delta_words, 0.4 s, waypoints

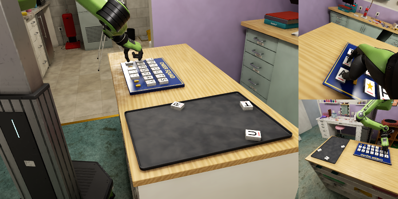R -111 420 1225, -11 95 30, 97 4 24, 28, tips 15 18 124, 16 78 124, 6 43 73, -10 40 65. Base. Camera 1344, -3 48 88, 100 7 0

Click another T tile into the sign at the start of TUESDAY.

R tipnear 1 tipleft 1 close 2t500500500i498496502m500501500r500500500 B500500500
